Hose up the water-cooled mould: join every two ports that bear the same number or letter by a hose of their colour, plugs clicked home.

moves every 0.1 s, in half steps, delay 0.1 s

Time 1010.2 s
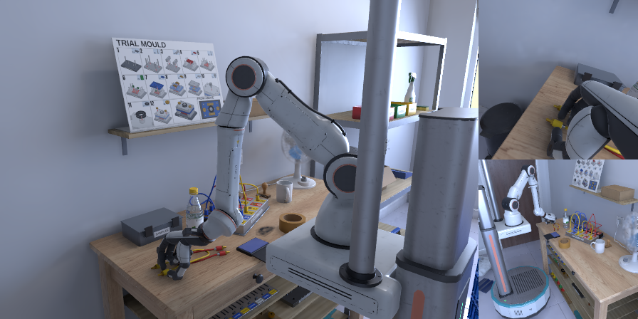C515 R441662503465592484433487573007t525549654i525592656m509562605r486558593l470555585e506507489

Rt499501500
Rt500498500i500499500
Rt500502499i500496499m500500497r500500498l501501497
Rt501506497i501492497m500499495r500500496l501501496
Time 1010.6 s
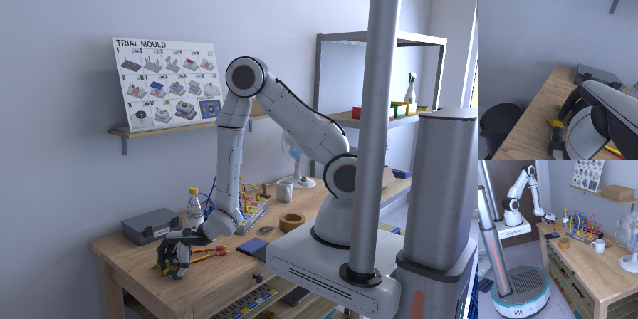C515 R441662504465592485433487573006t525550654i525592656m509562605r486558593l470555585e506507489

R503500501t501509496i501491496r500500496
R503492501t501508497i501493497m500500495r500500496l501501496
R502480499t500505498i500496499m500500495r500500496
R502470499t500501500i500498501r500501496l501501497
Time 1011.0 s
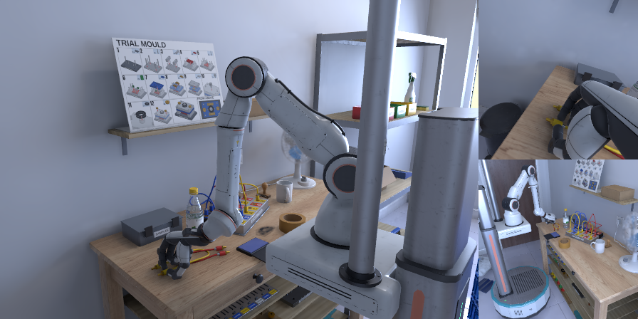C515 R441662504465592484433487573000t525554652i526585653m509561600r486558589l470556580e506506489

R503468501i500499501m500500496r500501496l500501497
R503480501t500502500i500498500m500500496r499501496l500501497
Ri500497499m500500496r499501496l500501497
Rt500503499m500501496r499501497l500501497
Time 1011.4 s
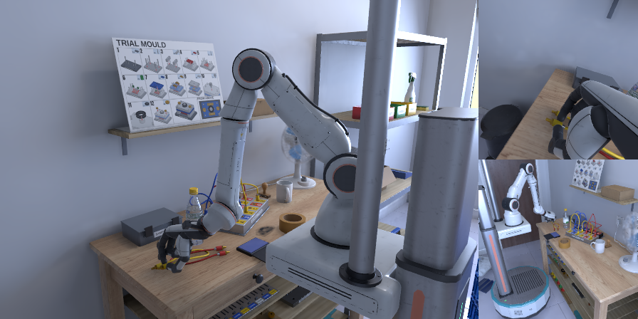C515 R441656504465592484433487573000t525554653i525585655m509562594r486558583l470558576e510502488

Rt500504499r500502497
R504498498500498500500m500502498l500501498
R509500491499488494500r500502499
R516504484498480488500
